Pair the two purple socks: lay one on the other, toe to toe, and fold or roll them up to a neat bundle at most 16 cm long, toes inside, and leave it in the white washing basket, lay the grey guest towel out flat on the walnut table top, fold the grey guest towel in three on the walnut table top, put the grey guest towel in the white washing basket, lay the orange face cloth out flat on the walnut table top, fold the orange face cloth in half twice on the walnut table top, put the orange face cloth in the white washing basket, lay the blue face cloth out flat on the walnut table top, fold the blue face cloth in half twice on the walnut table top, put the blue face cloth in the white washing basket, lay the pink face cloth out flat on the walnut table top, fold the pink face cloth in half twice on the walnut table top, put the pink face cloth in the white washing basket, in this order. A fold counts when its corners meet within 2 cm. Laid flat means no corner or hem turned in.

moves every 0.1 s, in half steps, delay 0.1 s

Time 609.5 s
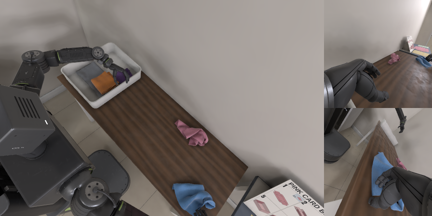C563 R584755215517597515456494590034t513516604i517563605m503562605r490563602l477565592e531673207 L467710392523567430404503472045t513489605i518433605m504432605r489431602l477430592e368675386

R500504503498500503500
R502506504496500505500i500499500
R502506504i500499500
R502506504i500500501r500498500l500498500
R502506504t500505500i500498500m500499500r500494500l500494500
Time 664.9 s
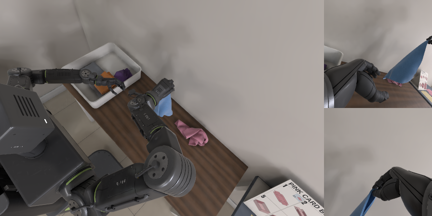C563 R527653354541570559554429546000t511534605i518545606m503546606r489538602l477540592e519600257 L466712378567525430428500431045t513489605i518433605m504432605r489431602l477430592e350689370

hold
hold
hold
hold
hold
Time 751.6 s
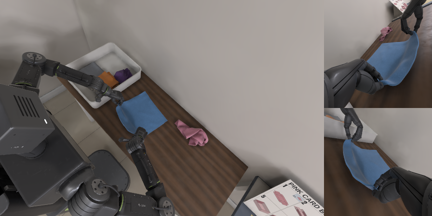C563 R496741323488599508538497592002t514534603i518548605m504549604r489545602l477546592e526699229 L463741372507598482401504485000t512465603i517453605m503453604r489458602l476456592e366676385

R532462521496508509500 L525470524480484510500
R536456525494510511500 L531464529476480512500
R538456526493512512500 L533462530474480511500
R537458528494512515500 L531466529474480511500
R538462526494514515500 L531470529474478511500
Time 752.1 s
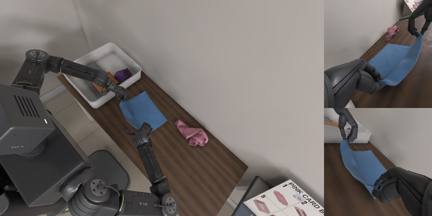C563 R503733328480598505544504590002t514534603i518548605m504549604r489545602l477546592e530695235 L468735377503594467404494473000t511465603i517453605m503453604r489458602l476456592e372674387

R538468526494514515500 L529474527474478511500
R536476525494516515500 L529480525474478511500
R535484524496516515500e509486524 L529486525474476511500
R533490523496516515500i499493498 L526492525474476511500
R534494521496518515500e510482523 L525494524473476512500
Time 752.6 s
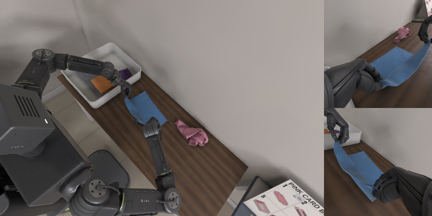C563 R512728335468595503554515583002t513534603i518548605m504549604r489545602l477546592e532692240 L476730383503585447412477458000t511465603i517453605m503453604r489458602l476456592e380674389

R533494520495520516500e512480521 L525494524473476512500
R531496519495520516500r500499500l500499500e509482522 L525496524474476511500
R531496519495520516500 L523498522476476512500
R532500521495520516500 L523502523479478512500
R532504521496522515500 L526504522483480512500
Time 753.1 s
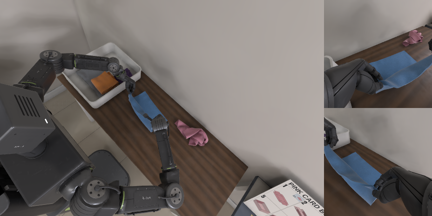C563 R519727340456590505563526573001t513534603i518547605m504549604r489544602l476545592e533689245 L481729389506573432423460450000t511465603i517453605m503453604r489458602l476456592e388675389

R534516521496522515500 L526514522486482512500
R534528521496520515500 L527524523486484512500
R536540522496520515500 L529534522486486512500
R532546521498518513500 L527538521489488512500
R525540517498516509500 L521534516494492508500
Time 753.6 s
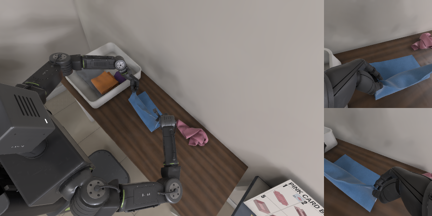C563 R526732345448585509569536563001t513534603i518547605m504549604r489544602l476545592e531691250 L487734393508566425433448447000t511465603i517453605m503453604r489458602l476456592e399679387

R517530510498512506500 L513524510496494505500
L506512505
hold
L498500499
hold
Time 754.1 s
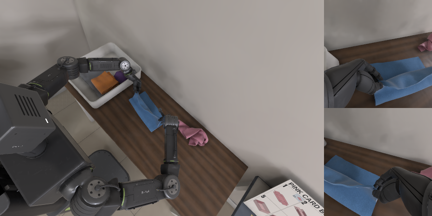C563 R529737347445583512572539558001t513534603i518547605m504549604r489544602l476545592e530693251 L490738395509564423436445446000t511465603i517453605m503453604r489458602l476456592e403680386

hold
hold
hold
R500498500
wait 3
R500502500500502503500 L502502501500500503500
R505508504500504503500 L505506504502498504500
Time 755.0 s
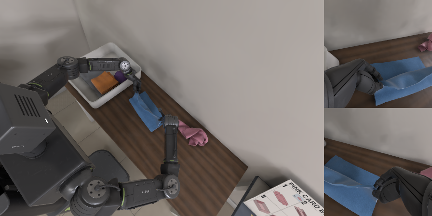C563 R529737347445583512572539558001t513534603i518547605m504549604r489544602l476545592e530693252 L490738396509564424437444446000t511465603i517453605m503453604r489458602l476456592e404680386

R512516507500506507500 L511514508505498504500
R519524512498510509500 L516520509506498505500
R525528514498510509500 L519524514506498505500
R525530517497510508500 L521526516508498506500
R525532517498510506500 L522526514508498506500
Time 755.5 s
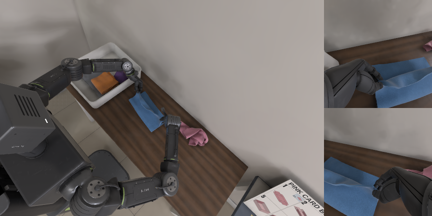C563 R532742350441580514572544553001t513534603i518547605m504549604r489544602l476545592e529694256 L493742398507566426439444444000t511465603i517454605m503453604r489458602l476456592e411681384

R524532518498508506500 L520526513509498504500
R524530515498506503500 L519526512509498504500
R522528514498506503500i499493497 L518526513510500503500
R516522512 L514520508509500502500
R511516508 L509512504507500500500
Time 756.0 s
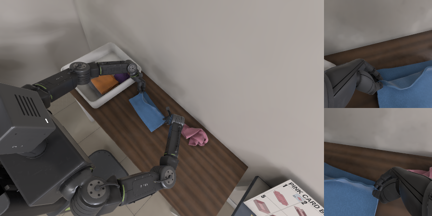C563 R538749354438577516573548549001t513534603i517547605m504549604r489544602l476545592e526695263 L498749402506571430441446440000t511465603i517454605m503453604r489458602l476456592e421683379

R505508504
L500500500
hold
hold
hold
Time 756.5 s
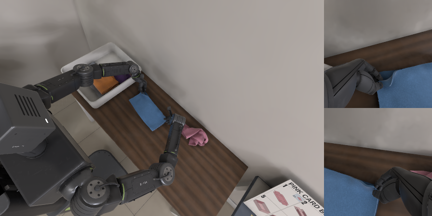C563 R539751355439577516573548548001t512534603i517547605m504549604r489544602l476545592e526695264 L499750403506573432441447439000t511465603i517454605m503453604r489458602l476456592e423683378

hold
hold
L495498496
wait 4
R498498499 Lt503490497i500507498m500502500
R500498500 Lt503491497i500506498
R502498501t501507498i500495498m500498500r500502500l500502500 L498496499t503494498i500504498m500501500r500498500l500498500
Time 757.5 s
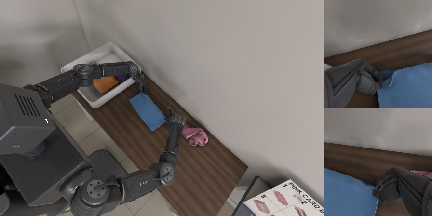C563 R539751355439577516573548548001t512534603i517547605m504549604r489544602l476545592e526695264 L499750403506573432441447439000t511465604i518453605m503453605r489458602l476456592e422683379

R502498501t501499501i500501500m500501501r500506500l500506500 L500496500t502501500i500500499m500499500r500494500l500495500
R503496502t500493502i500504501m499503501r500507500 L502496501501500498500t502507501i500495500m500496501r500493500l500491500
R502496504t500493501r500506500l500506500 L502496501503502500500t502506501i500497500m500498500r500494500l500495500
R502496504t500491501i501505500m500504500r500506500l500506500 L502496501t501509500i500493500m500495500r500492500l501494500
R503496502t500497500i500502500m500501500r500502500l500503500 L502496501503502500500t500504500i500498500m500498500r500496500
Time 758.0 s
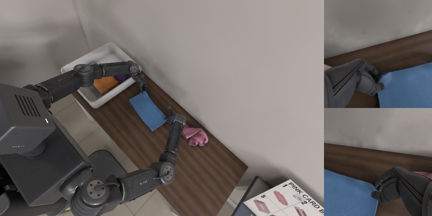C563 R540750356438577516573548548013t513527604i517552606m503552605r489552602l476553592e525695265 L499750404505573432441448439011t513472604i518449605m503449605r489449602l477448592e424682378

R504496501t500496500i500504500m500504500r500505500l500505500 L503496500504500498500t500505500i500495500m500495500r500494500l500494500
R504496501t500499500i500502500m500502500r500502500l500502500 L502494501506500499500i500497500r500497500
R502496501t500496500i500504500m500504500r500504500l500504500 L500494503506500499500t500504500i500496500m500495500r500496500l500495500
R502496501t500498500i500502500m500502500r500502500l500502500 L502494501506502499500m500497500l500497500
R504494501t500496500i500503500m500504500r500504500l500504500 L502494501507502498500t500504500i500497500m500497500r500497500l500497500
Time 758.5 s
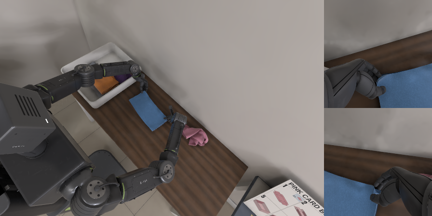C563 R541750356439577516573548548021t513522605i518557606m503556605r489557602l476558592e525694267 L500750405505575434440450437022t513478604i518443605m503443605r489443602l477441592e424682378

R504490501t500498500m500502500r500502500l500502500 L500490503507502498500r500497500l500498500
R506478499502500497500t500497500i500503500m500503500r500503500l500503500 L498480506511502496500t500503500i500497500m500497500r500497500l500497500
R507468498503500492500 L496470509514504495500t500503500i500497500r500497500l500497500e477480520
R508460496506500489500t500497500i500502500m500503500r500502500l501503500 L492462511516504495500
R505458496507500488500 L490460510518504493500t500502500i500498500m500498500r500498500
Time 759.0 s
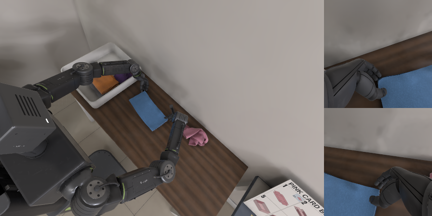C563 R543746357441579517575546548029t512519604i518560606m503560605r489561602l476562592e527693265 L501746407506580441438456435031t512482604i518439605m503439605r489439602l477437592e420679382

R500462497507498488500t500498500i500502500r500502500l500502500e515486484 L488460506519504494500l500499500
R495468496505496486500t500498500m500501500 L486464502519504494500t500501500l500499500
R489472492504490485500 L482464497521504496500
R481474488502484481500i500501500m500501500r500501500l500501500 L477468490522504494500t500501500i500499500m500499500r500499500l500499500
R475474483498478476500 L475466483524504495500
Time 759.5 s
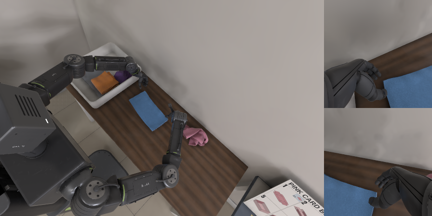C563 R542738356450585518577534554034t512516604i518562606m503563606r489563602l477565592e530691260 L497738408508589455434471431034t512484604i518437605m503437605r489437602l477435592e409673387

R469476481495474474500t500499500i500501500m500501500r500501500l500501500 L470468480525504497500t500501500l500499500
R464478478495472471500 L468470476525504497500
R461480478495472471500 L469472474524504495500
R467486480497476475500 L474478478521504496500
R475490486498482483500 L480484483515502496500
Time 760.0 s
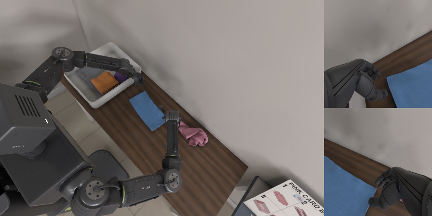C563 R536734351467594507571520568036t512515604i518563606m503563606r489564602l477565592e532689256 L491732404510596473431487428035t512485604i518437605m503437605r489436602l477435592e397669390

R486496492499490492500 L488492489
hold
hold
hold
hold
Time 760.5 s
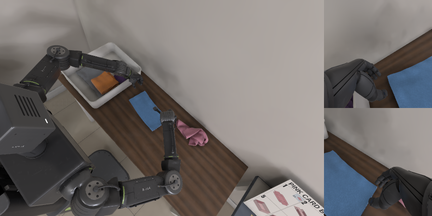C563 R534734350471596505568517571036t512515604i518563606m503563606r489564602l477565592e532689255 L490731403511596476431490428035t512485604i518437605m503437605r489436602l477435592e395668391

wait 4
R492498504500500497500t500499500i500501500m500501500r500501500l500501500 L493496500502502501500
R483498512499500494500t500498500i500502500m500502500r500502500l500502500 L486490499503504500500t500501500i500499500m500499500r500499500l500499500
R469498527499498492500t501496500i500504500m500504500r500504500l500504500 L471480498506506499500
R458500539497498490500t501498500i500502500m500502500r500502500l500502500 L458470499510508497500
R451502545497498488500t500495500i500505500m500505500r500505500l500505500 L450466497512512497500e449476504
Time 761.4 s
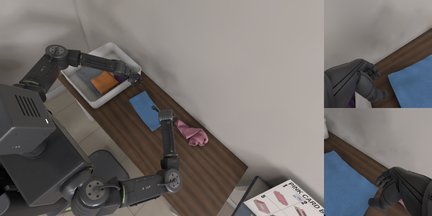C563 R531734353474596504568516571041t513513604i518566606m503566606r489567602l477569592e531689260 L487729403510597478429492430037t512485604i518436605m503436605r489436602l477434592e391667391

R447504547497498488500t500498500i500502500m500502500r500502500l500502500 L446466495514512495500t500501500i500499500m500499500r500499500l500499500
R447504547498500486500t500494500i500506500m500506500r500506500l501505500 L446468489514514495500
R449506547498500486500t500498500i500502500m500502500r500502500l500501500 L446472485515514494500
R452508544498500486500t500494500i500505500m500505500r500505500l501502500 L448476479514514491500
R454508541498498489500t500497500i500502500m500502500r500502500l500502500e472498554 L449480474516514489500t501501500r500499500l500499500
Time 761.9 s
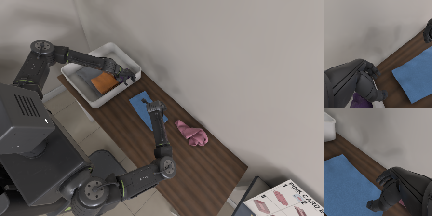C563 R520735364483599501569511571051t513508605i518572606m503572606r489572602l477573592e525691273 L475722402513598488423502437038t512486604i518435605m503435605r489435602l477433592e376663390

R457510537498498489500t500495500i500505500m500505500r500505500l500504499 L452486471516514489500
R459512537500498490500t500497500i500503500m500503500r500503500l500503499 L454492468517514488500i500499500m500499500
R459516537500500490500t500496500i500504500m500504500r500504500l500504498e470494550 L455496461516516485500t500501500
R462520537500500490500t500497500r500503500l500503499e471488551 L451498453518516483500r500499500
R462526537500500490500t500497500i500503500m500503500r500503500l500503499e467490550 L448500446518518479500
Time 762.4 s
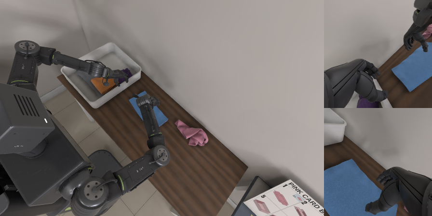C563 R511739373491600500569506572064t512502605i518578606m503578606r489578602l477578591e518690284 L465720396522598499417518447040t513487604i518434605m503434605r489434602l477432592e361663386

R463530535499500492500t500497500r500502500l499504498 L446500442519518474500t500501500l500499500
R466532532499500492500 L446502442519518474500
R471532525500500493500 L449502444518516473500
R480530517l500502499 L457502450515516476500
R488526509 L463500457513514480500
